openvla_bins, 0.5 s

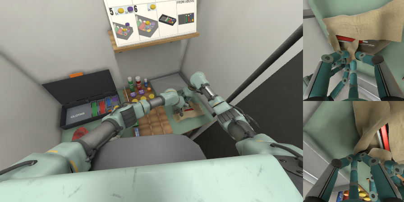R 263 -24 837, -5 45 89, -68 64 -36, 0, tips 0 -4 148, 10 7 148, -5 5 148. L 227 33 793, 50 24 83, -62 77 15, 19, tips 0 14 147, 17 -10 146, -16 -9 147. Base. Head -5 55. Camera 1532, 0 -57 -82

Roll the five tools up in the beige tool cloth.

128 128 128 128 128 128 58 128 128 128 128 128 128 128 128 128 123 130 125 128 128 128 0 128 121 128 122 131 129 133 130 128 128 128 128 128 128
